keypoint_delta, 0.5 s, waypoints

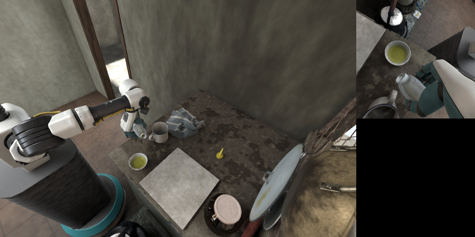R -156 598 478, 37 90 24, -67 43 -60, 38, tips 16 19 124, 21 71 125, 5 72 125, -13 72 122, -28 68 109. Camera 707, 3 72 69, 100 -4 0

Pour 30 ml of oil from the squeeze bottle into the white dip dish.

R519490517473493533511487538t500515497i500492499m500495499r501498499l500500500
